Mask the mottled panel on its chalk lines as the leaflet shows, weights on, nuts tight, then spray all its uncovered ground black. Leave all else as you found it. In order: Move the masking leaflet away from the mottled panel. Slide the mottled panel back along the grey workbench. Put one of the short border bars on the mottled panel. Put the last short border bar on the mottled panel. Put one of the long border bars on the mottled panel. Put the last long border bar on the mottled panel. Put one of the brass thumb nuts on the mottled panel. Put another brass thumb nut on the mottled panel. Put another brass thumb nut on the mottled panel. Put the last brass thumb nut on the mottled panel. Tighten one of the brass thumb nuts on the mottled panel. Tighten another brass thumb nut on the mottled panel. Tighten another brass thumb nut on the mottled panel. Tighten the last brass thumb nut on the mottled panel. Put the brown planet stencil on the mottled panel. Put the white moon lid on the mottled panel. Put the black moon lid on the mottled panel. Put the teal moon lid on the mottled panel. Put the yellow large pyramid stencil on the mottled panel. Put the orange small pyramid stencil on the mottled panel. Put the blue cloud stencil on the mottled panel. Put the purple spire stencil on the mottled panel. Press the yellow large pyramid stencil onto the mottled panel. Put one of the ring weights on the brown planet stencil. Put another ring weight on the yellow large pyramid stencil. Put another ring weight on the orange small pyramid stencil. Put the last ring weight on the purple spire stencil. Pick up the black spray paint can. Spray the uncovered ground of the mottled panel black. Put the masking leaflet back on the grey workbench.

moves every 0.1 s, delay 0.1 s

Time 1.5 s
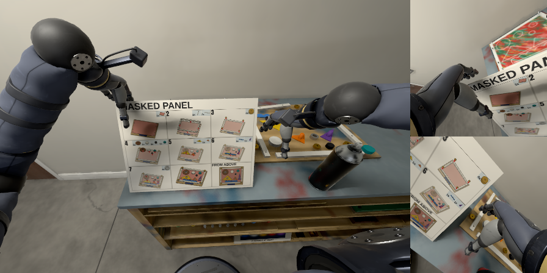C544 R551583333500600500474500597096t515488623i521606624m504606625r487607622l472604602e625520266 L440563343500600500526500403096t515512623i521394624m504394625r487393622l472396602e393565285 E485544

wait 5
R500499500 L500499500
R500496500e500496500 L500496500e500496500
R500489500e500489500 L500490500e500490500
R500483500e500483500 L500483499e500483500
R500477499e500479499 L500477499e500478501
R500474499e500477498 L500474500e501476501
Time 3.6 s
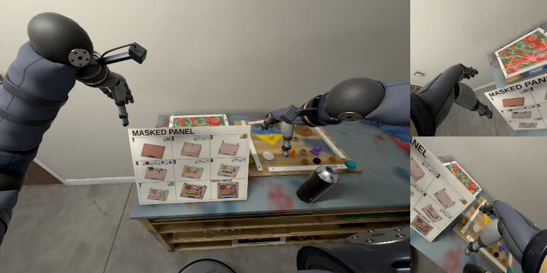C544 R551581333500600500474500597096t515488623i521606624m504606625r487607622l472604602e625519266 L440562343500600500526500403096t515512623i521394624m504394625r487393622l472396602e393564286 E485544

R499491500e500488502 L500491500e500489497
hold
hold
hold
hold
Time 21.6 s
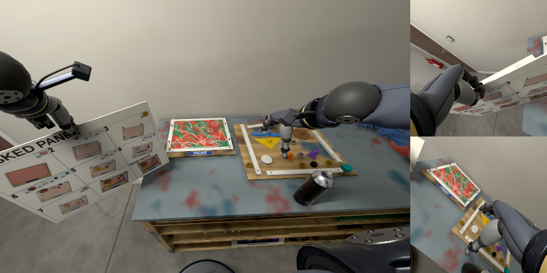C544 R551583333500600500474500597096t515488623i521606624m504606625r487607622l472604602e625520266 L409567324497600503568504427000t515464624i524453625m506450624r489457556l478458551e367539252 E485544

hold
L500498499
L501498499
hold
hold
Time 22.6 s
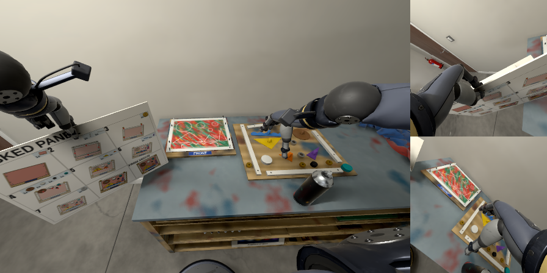C544 R551583333500600500474500597096t515488623i521606624m504606625r487607622l472604602e625520266 L409566324498600504568504427000t515464624i524453625m506450624r489457556l478458551e368539252 E485544

hold
hold
Lt506479492i499503499m499508496
hold
hold
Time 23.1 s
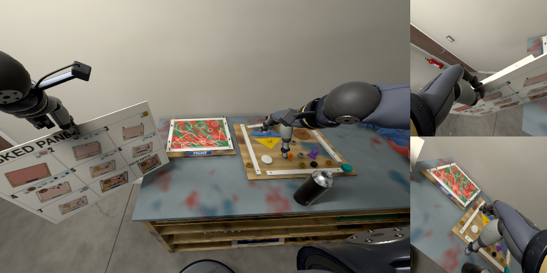C544 R551583333500600500474500597096t515488623i521606624m504606625r487607622l472604602e625520266 L409566324498600504568504427000t515464624i524452625m506450624r489457556l478458551e368539252 E485544

hold
Lt504480492i497506497
hold
hold
hold
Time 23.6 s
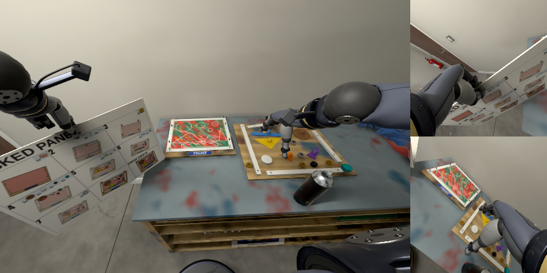C544 R551583333500600500474500597096t515488623i521606624m504606625r487607622l472604602e625520266 L409566324498600504568504427000t516464624i523450625m507451624r489457556l478458551e367539252 E485544

hold
hold
hold
hold
hold
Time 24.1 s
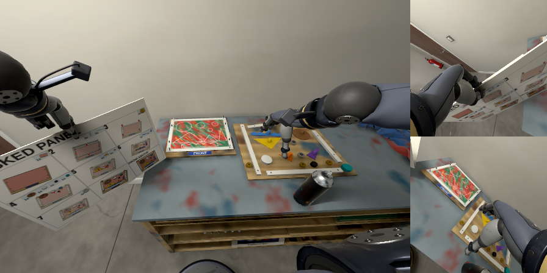C544 R551583333500600500474500597096t515488623i521606624m504606625r487607622l472604602e625520266 L409566324498600504568504427000t516464624i523451625m507451624r489457556l478458551e367539252 E485544

hold
hold
hold
hold
hold
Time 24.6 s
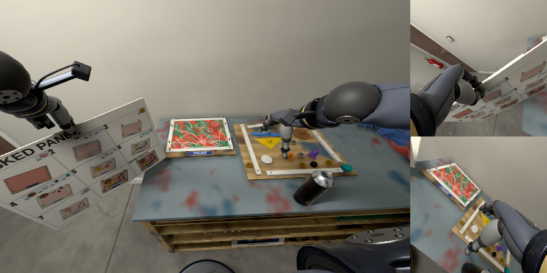C544 R551583333500600500474500597096t515488623i521606624m504606625r487607622l472604602e625520266 L409566324498600504568504427000t516464624i523451625m507451624r489457556l478458551e367539252 E485544

Lt503480492i499505498
hold
hold
hold
hold
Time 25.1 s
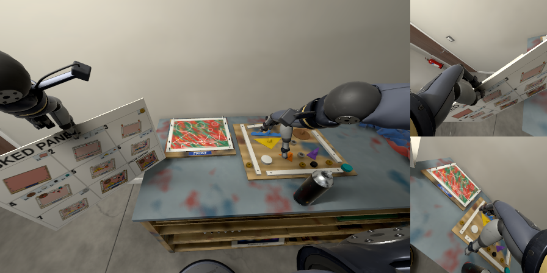C544 R551583333500600500474500597096t515488623i521606624m504606625r487607622l472604602e625520266 L409566324498600504568504427000t516464624i523451625m507451624r489457556l478458551e367539252 E485544

hold
hold
hold
hold
B500500501
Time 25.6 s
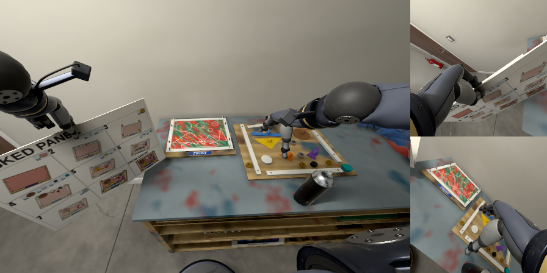C544 R551583333500600500474500597096t515488623i521606624m504606625r487607622l472604602e625520266 L409566324498600504568504427000t516464624i523451625m507451624r489457556l478458551e367539252 E485544

B500500508
Lt502480492i500504499 B500500520
R499500500 L499499499 B500500533
B500500544
B500500554
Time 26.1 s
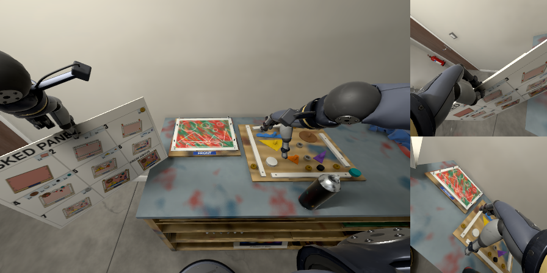C544 R551583333500600500474500597096t515488623i521606624m504606625r487607622l472604602e625520266 L409566324497600504568504427000t516464624i524451625m507450624r489457556l478458551e367539252 E485544

R498499499 L498499499 B500500563
B500500569
B500500573
R500500500 L500499499 B500500575
B500500576
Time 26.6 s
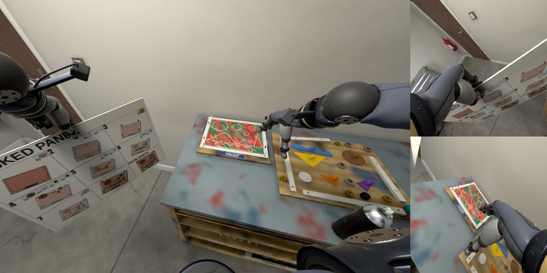C544 R551583333500600500474500597096t515488623i521606624m504606625r487607622l472604602e625520267 L409566323497600504568504427000t516463624i524450626m507450624r489457556l478458551e367539252 E485544

Lm499509494 B500500574
B500500570
B500500563
R501500499 B500500556
B500500547
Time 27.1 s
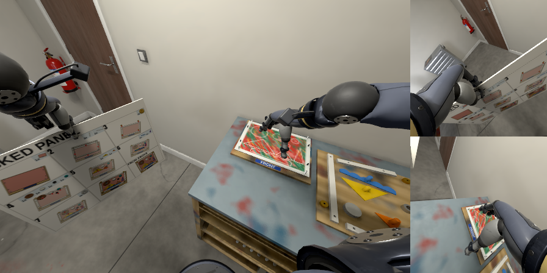C544 R551583333500600500474500597096t515488623i521606624m504606625r487607622l472604602e625520267 L409567323498600504568504427000t516463624i525450626m508451624r489457556l478458551e368539252 E485544

B500500536
L502499500 B500500523
R502500499 B500500511
L503499501
hold
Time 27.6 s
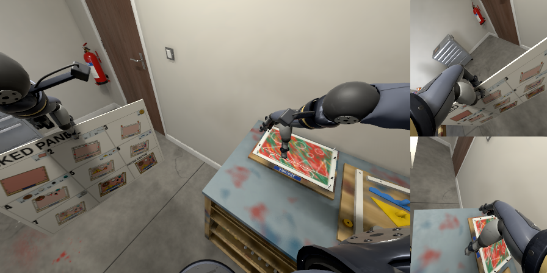C544 R551583333500600500474500597096t515488623i521606624m504606625r487607622l472604602e625520267 L409567323498600504568504427000t516463624i525450626m508451623r489457556l478458551e368539252 E485544

hold
hold
hold
hold
hold
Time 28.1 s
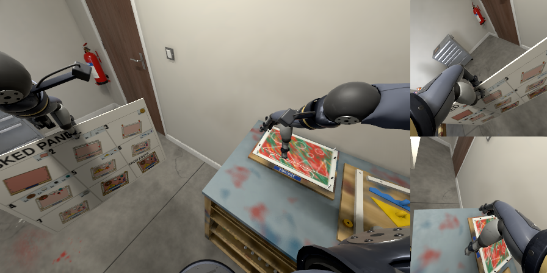C544 R551583333500600500474500597096t515488623i521606624m504606625r487607622l472604602e625520266 L409567324498600504568504427000t516463624i525450626m508451624r489457556l478458551e368539252 E485544

E488502
E462507
E432513
E414517
E419516
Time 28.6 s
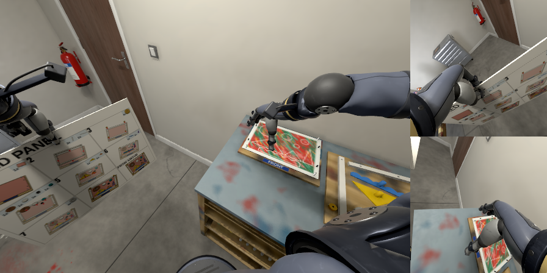C545 R537582339500600500462500592096t515488623i521606624m504606625r487607622l472604602e619519283 L398566312497600503577504437000t516463624i525450626m508451624r489457556l478458551e366538235 E478546

E444511
hold
hold
hold
hold
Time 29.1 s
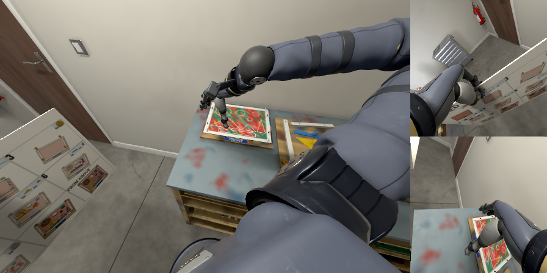C549 R504581346500600500437500577096t515488623i521606624m504606625r487607622l472604602e599518316 L378565280496600502592504462000t516463624i525450626m508451624r489457556l478458551e370537198 E461549

hold
hold
hold
hold
R500502500 L500501500t503480492
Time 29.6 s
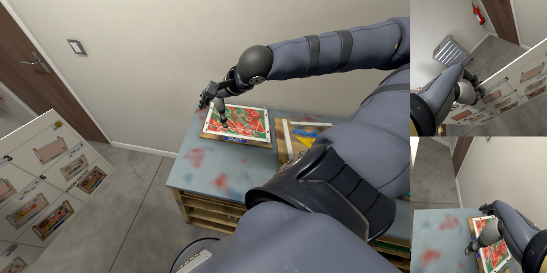C549 R504581346500600500436500577096t515488623i521606624m504606625r487607622l472604602e599518317 L378565279496600502592504462000t516463624i525450626m508451624r489457556l478458551e370537197 E461549

R500508500e500508500 L500507500e500508500
R500516499e500517499 L501515500e500517500
R501522499e500523500 L501522500e500522500
R501525500e500523502 L500524500e500522499
R500523500e500521502 L500522499e500521499
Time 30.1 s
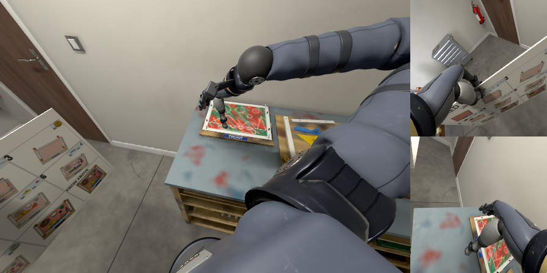C549 R504582346500600500436500577096t515488623i521606624m504606625r487607622l472604602e599519317 L378566280496600502592504462000t517463624i525450626m508451624r489457556l478458551e370537197 E461549

R500520500e499519500 L501519499e500520500
R500515500e500517498 L500514500e501518501
R501507500e500511498 L500506500e501511501
Le500503500
hold
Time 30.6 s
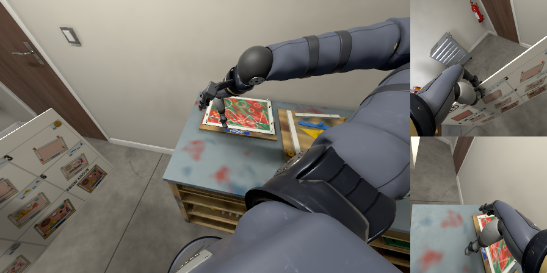C549 R504581346500600500436500577096t515488623i521606624m504606625r487607622l472604602e599518317 L378565279496600502592504462000t517463624i525450626m508451624r489457556l478458551e370537197 E461549

hold
hold
hold
hold
R500500499
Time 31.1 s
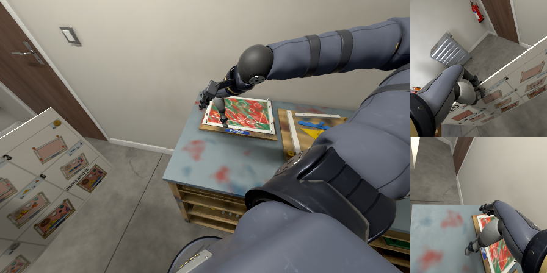C549 R504581346500600500436500577096t515488623i521606624m504606625r487607622l472604602e599518317 L378565279496600502592504462000t517463624i525450626m508451624r489457556l478458551e370537197 E461549

hold
hold
hold
hold
hold
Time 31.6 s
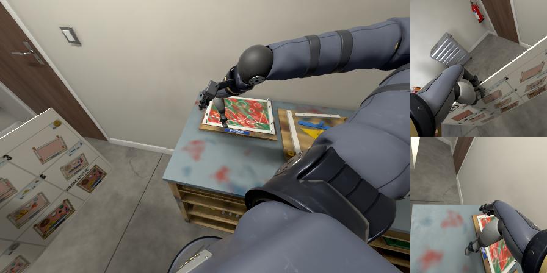C549 R504581346500600500436500577096t515488623i521606624m504606625r487607622l472604602e599518317 L378565279496600502592504462000t517463624i525450626m508451624r489457556l478458551e370537197 E461549

hold
hold
hold
Lm497508496
hold
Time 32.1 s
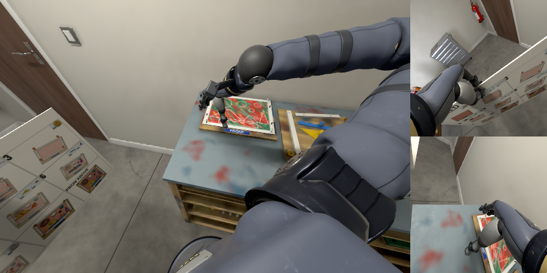C549 R504581346500600500436500577096t515488623i521606624m504606625r487607622l472604602e599518317 L378565279496600502592504462000t517463624i525450626m508451624r489457556l478458551e370537197 E461549

hold
Lm500506497
hold
hold
hold
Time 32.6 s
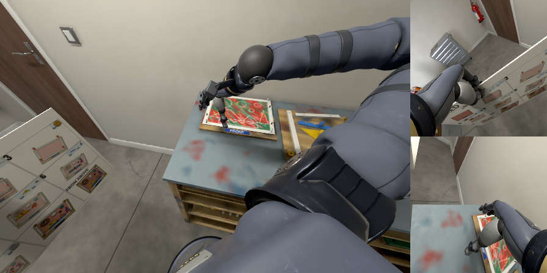C549 R504581346500600500436500577096t515488623i521606624m504606625r487607622l472604602e599518317 L378565279496600502592504462000t516463624i525450626m506450624r489457556l478458551e370537197 E461549

Lm498508496
hold
hold
Lm500506497
hold
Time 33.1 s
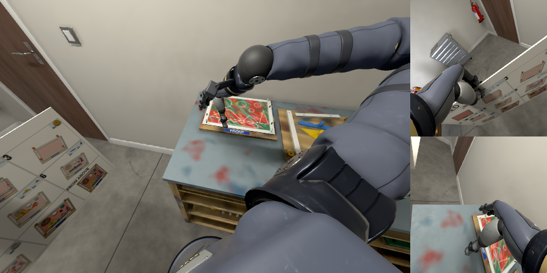C549 R504581346500600500436500577096t515488623i521606624m504606625r487607622l472604602e599518317 L378565279496600502592504462000t516463624i525450626m505451624r489457556l478458551e370537197 E461549

hold
hold
hold
Lt501481492i498506497
hold
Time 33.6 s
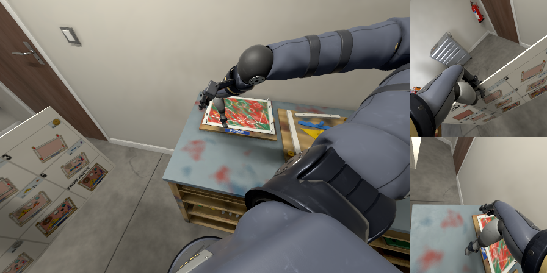C549 R504581346500600500436500577096t515488623i521606624m504606625r487607622l472604602e599518317 L378565279496600502592504462000t517463624i525450626m505450625r489457556l478458551e370537197 E461549

Rt504502501i500502499
Rt531521502i501510496m500507499r500502499
Rt555551491i503526485m500518496r499512496l498504498
Rt554578471i505533477m500531489r497520491l494509493
Rt520588454i505528477m500537480r496532480l490515487 Li498503499m501507496
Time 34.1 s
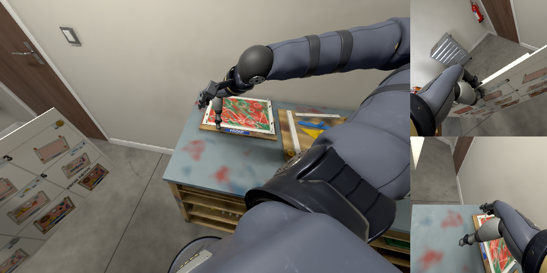C549 R504581346500600500436500577092t547508625i522615620m504614624r487610620l472605602e599518317 L378565279496600502592504462000t515463624i524451625m505450625r489457556l478458551e370537197 E461549

Rt489567461i503517483m501524485r496524482l491515485
Ri501507492m501511491r498514488
Rt488512493i499501499m500504496r499501499l497503496 Li499505498m499508495
Rt494498503i494482515m499484511r500492508l498502498
Rt493483510i491448527m499434519r502454521l501483511
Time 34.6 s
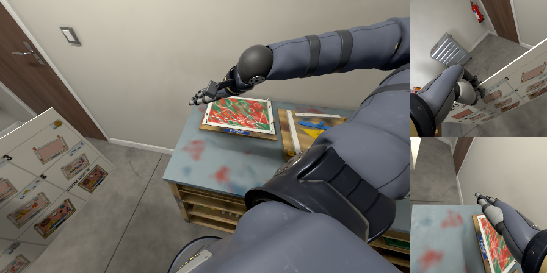C549 R504581346500600500436500577030t561600577i526640601m505650605r483642601l462619590e599518317 L378565279496600502592504462000t516463623i524450626m507450624r489457556l478458551e370537197 E461549

Rt484468511i493422522m501401489r505413501l509444511
Rt473458503i496434508m502417460r507413463l515423484
Rt471463495m503461453r506448446l513442459
Rt479474493i500488498l510477460
Rt488486497l503498480
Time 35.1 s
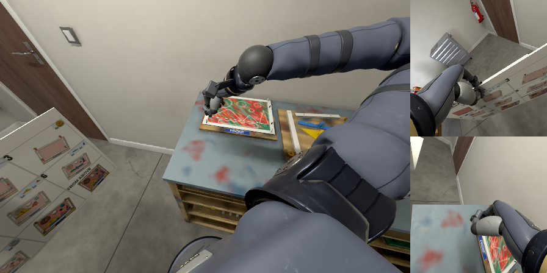C549 R504581346500600500436500577000t533558586i516555627m506545584r490541580l474541580e599518317 L378565279496600502592504462000t516463624i524451625m507450624r489457556l478458551e370537197 E461549

Rt496497498m500500497r500500496
Rt498498499i501496499l500500498 Li499504498m498509495
Rt499499498i500497499
hold
R501501502
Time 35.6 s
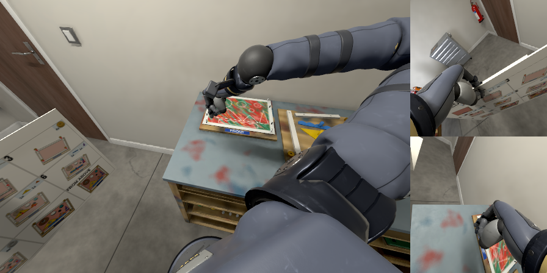C549 R504581346500600500436500577000t521545581i517549625m506544575r490540566l477539560e599518317 L378565279496600502592504462000t516463624i525451625m507450624r489457556l478458551e370537197 E461549

R506504511
R511508522501501501500
R517513535501502501500 L501499500
R522516545501503501500
R525518550502504502500e502504499
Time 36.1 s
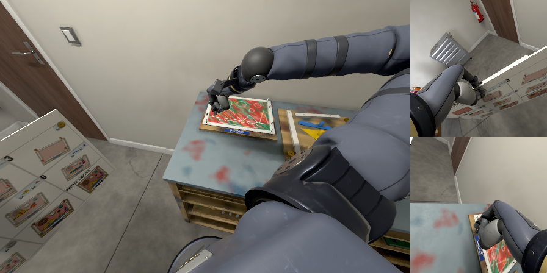C549 R508585356499600501438499578000t521544580i517548625m506544575r490540566l478539560e601522316 L378565279496600502592504462000t516463624i525451625m507450624r489457556l478458551e370537197 E461549

R525519552504505502500e501505502
R526519552505506502500
R526519551505506502500
R526519552505507503500
R526519552506509503500
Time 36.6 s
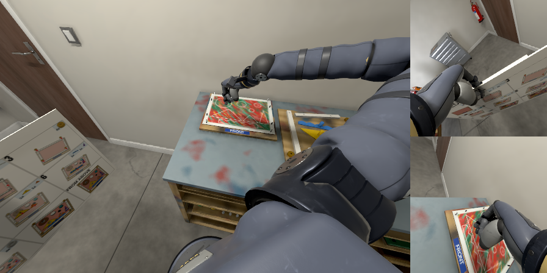C549 R521595384496600507445492583000t521544580i517548625m506544575r490540566l478539560e602527318 L378565279496600502592504462000t516463624i525451625m507450624r489457556l478458551e370537197 E461549

R526519552507510503500
R525519552508510504500
R525519552508510504500
R525519552509511503500
R525519552510513503500
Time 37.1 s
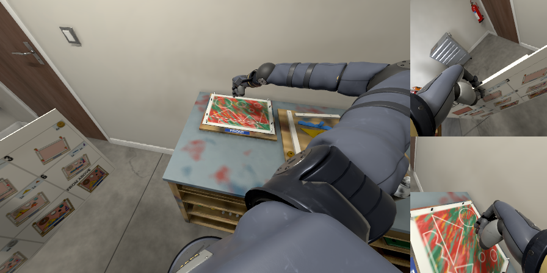C549 R535606413491598519461479590000t521544580i517548625m506544575r490540566l478539560e601543325 L378565279496600502592504462000t516463624i525451625m507450624r489457556l478458551e370537197 E461549

R524518552510513503500
R523517549510513502500
R521516544510512502500
R516511534508510501500
R510507522505507501500
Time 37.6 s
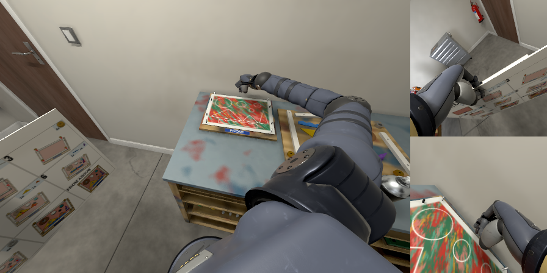C549 R548616441493593537483462591000t521544580i517548625m506544575r490540566l478539560e593568331 L378565279496600502592504462000t516463624i525451625m507450624r489457556l478458551e370537197 E461549

R505502511
R501500503502501500500
R500499500
hold
hold
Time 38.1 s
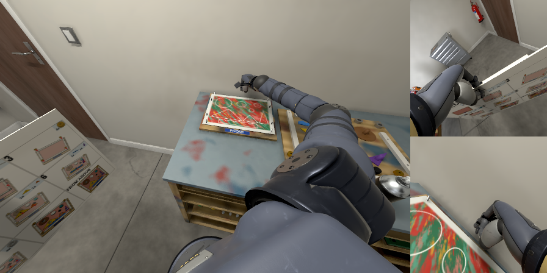C549 R551618447495591542489458590000t521544580i517548625m506544575r490540566l478539560e589574332 L378565279496600502592504462000t516463624i525451625m507450624r489457556l478458551e370537197 E461549

hold
hold
hold
hold
hold
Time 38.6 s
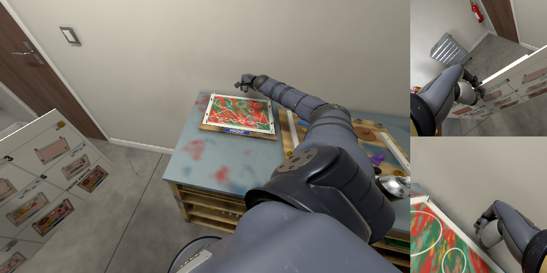C549 R551618447495591542489458590000t521544580i517548625m506544575r490540566l478539560e589574332 L378565279496600502592504462000t516463624i525451625m507450624r489457556l478458551e370537197 E461549

Lt503481492i498503499m498510494
hold
hold
Li499505498m500508495
R501503503
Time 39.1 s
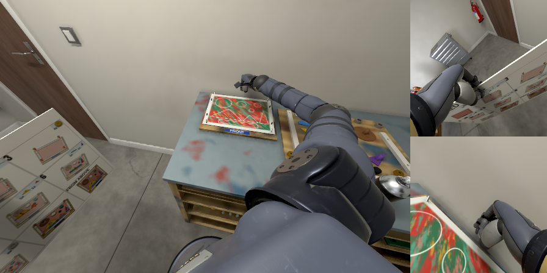C549 R551618447495591542489458590000t521544580i517548625m506544575r490540566l478539560e589574332 L378565279496600502592504462000t516463623i524450626m505450624r489457556l478458551e370537197 E461549

R504511512500501500500
R506520518
R506528516 Li498504498m498509495
R504530510
R502525504
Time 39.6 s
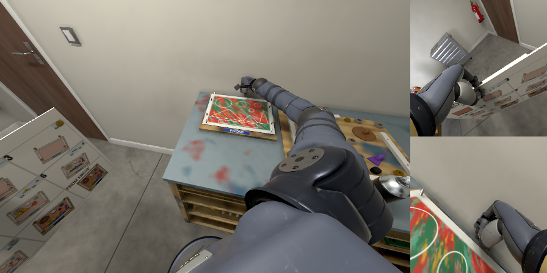C549 R553626453495591542489458590000t521544580i517548625m506544575r490540566l478539560e581579336 L378565279496600502592504462000t516463623i525451625m507450624r489457556l478458551e370537197 E461549

R501516500
hold
hold
hold
hold
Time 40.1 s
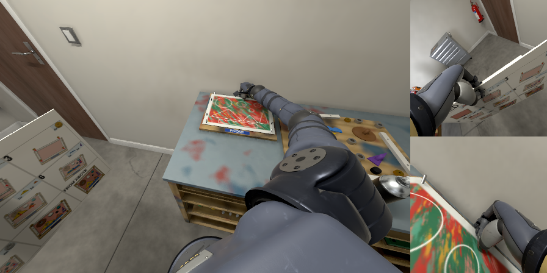C549 R553634454495591542489458590000t521544580i517548625m506544574r490540566l478539560e577583336 L378565279496600502592504462000t516463623i524450625m507451624r489457556l478458551e370537197 E461549

R500500500
R500500499
R499500494
R498500489
R498500486
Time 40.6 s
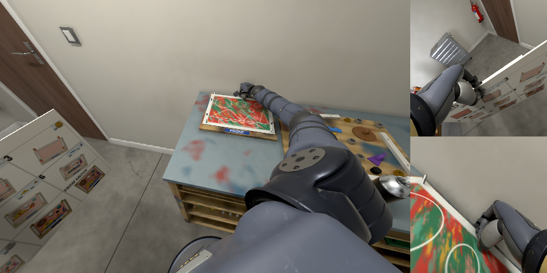C549 R553634453495591542489458590000t521544580i517548625m506544574r490540566l478539560e578583336 L378565279496600502592504462000t516463623i524450625m507451624r489457556l478458551e370537197 E461549

R497500484i500499500
R495500478i500498499
R493500472i501492498
R492500467i502488497
R492500466i502485497
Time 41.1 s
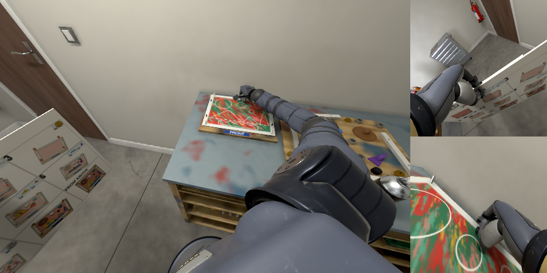C549 R551634443496590542490457590000t521544580i515562628m506544574r490540566l478539560e587584328 L378565279496600502592504462000t516463623i524450625m507451624r489457556l478458551e370537196 E461549

R492500467i503483496
R492501467i503482495
R492501467i503479494e517494485
R492501466i504478493
R492501466i504477493 Lt501480492i499505498m499508495
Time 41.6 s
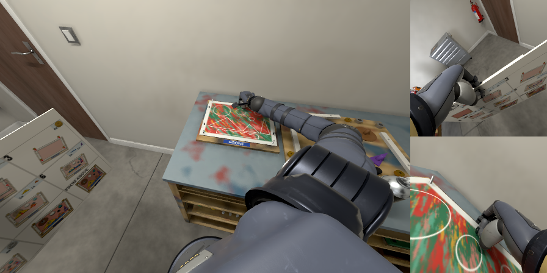C549 R548633428496590543490457590000t521544580i515561628m506544574r490540566l478539560e597582320 L378565279496600502592504462000t516463623i524450625m507451624r489457556l478458551e370537197 E461549

R492501466i504476492
R492501466i503476492
R492502465i504475491
R492502465i504475491 Li498503499m497510495
R492502465i504476491e508505481
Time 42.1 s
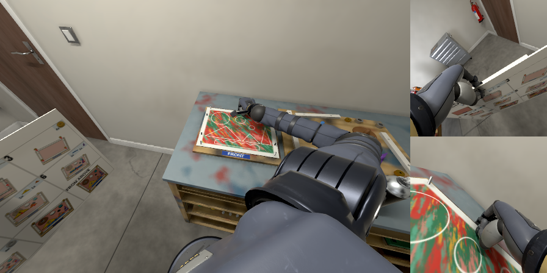C549 R545633413496590543490457590000t521544580i516556627m506544574r490540566l478539560e603583311 L378565279496600502592504462000t516463623i525451625m508450624r489457556l478458551e370537197 E461549

R492503465i504475489e508504481
R492503466i503476489 Li499505498m500507496
R493503467i504477489
R494503469i505478489 Lm501505497
R495503474
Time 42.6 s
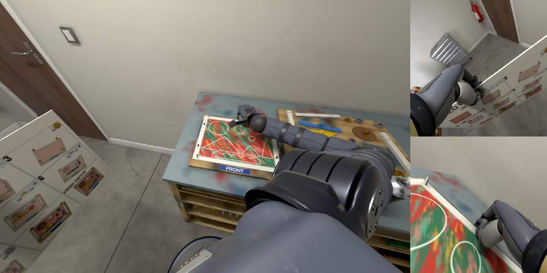C549 R542633398496590543490457590000t521544580i517547624m506544574r490540566l478539560e606586301 L378565279496600502592504462000t515463623i524450626m505451624r489457556l478458551e370537197 E461549

R496502479 Lt502481493m500507496
R497502486
Ri504482491 Li499503499m500509495
hold
hold
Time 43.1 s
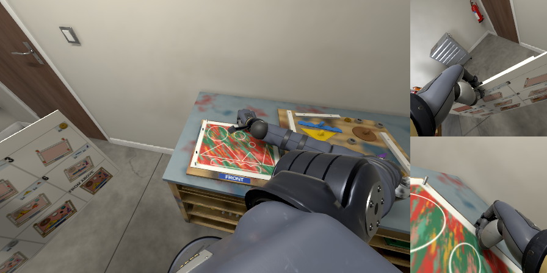C549 R540633391495590543490457590000t521544580i518544623m506544574r490540566l478539560e607588297 L378565279496600502592504462000t515463624i524451625m506449625r489457556l478458551e370537197 E461549

R499502496 Li498504498m498511493
Ri503485492
R499499499
R499494502i503486493
R499482502499499501500i503488494e504485508
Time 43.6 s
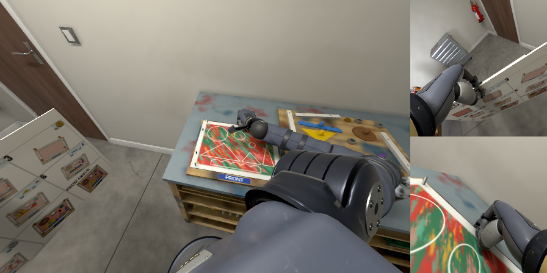C549 R540633391495590542490457590000t521544580i518542622m506544574r490540566l478539560e607588297 L378565279496600502592504462000t516463624i524450625m508450624r489457556l478458551e370537197 E461549

R500469501i502491496
R501469501499500500500i500501501
R500476501i499507503
R500486501i499507503
Ri499504501
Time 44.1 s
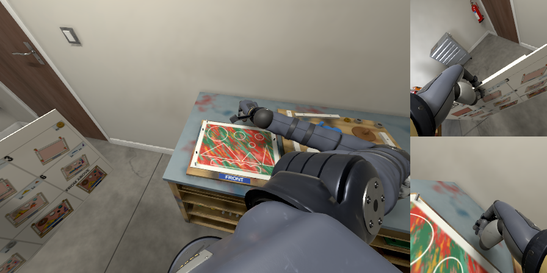C549 R540620392494591541489459590000t521543581i518542622m506544574r490540566l478539560e610580301 L378565279496600502592504462000t516463624i524451625m508450624r489457556l478458551e370537198 E461549

Ri499503501
Ri500502501
Ri500502501
Ri500501500
hold
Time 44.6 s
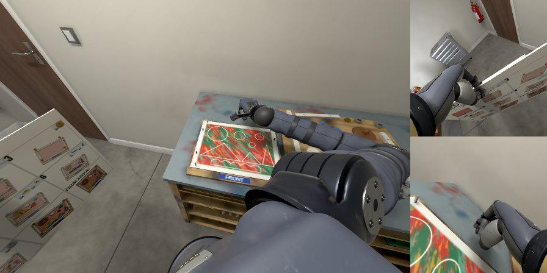C549 R540619392495591541489459590000t521544580i518547624m506544574r490540566l478539560e610580301 L378565279496600502592504462000t516463624i524451625m508451624r489457556l478458551e370537197 E461549

hold
hold
Ri500502501
Lt503480492i499505498m498509495
hold
